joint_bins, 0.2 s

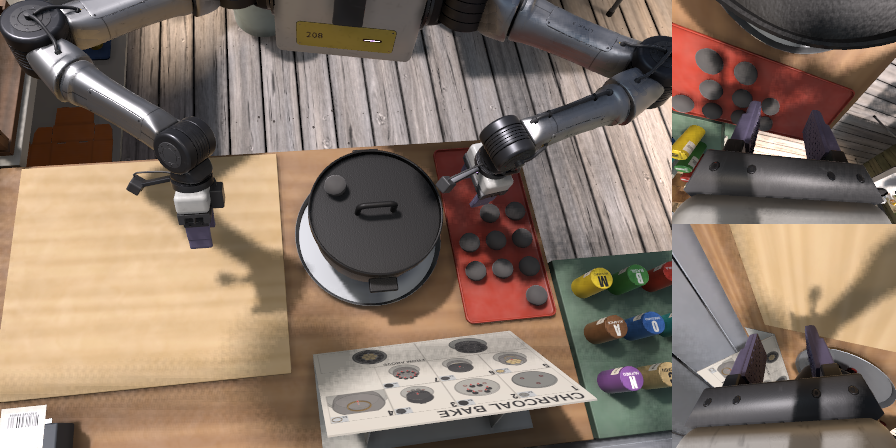R joints 101 54 -97 118 -110 71 -32, 546 -228 198, 52 9 -85, -83 -14 -53, 50. L joints 104 67 -101 131 95 -87 -7, 384 288 152, 0 -1 -100, -94 -33 0, 54. Torso joints 423. Base. Camera 859 -19 1075, -37 3 -93, -7 100 6

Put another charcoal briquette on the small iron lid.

128 128 128 128 128 128 128 135 117 149 123 124 113 132 96 146 128 128 128 128
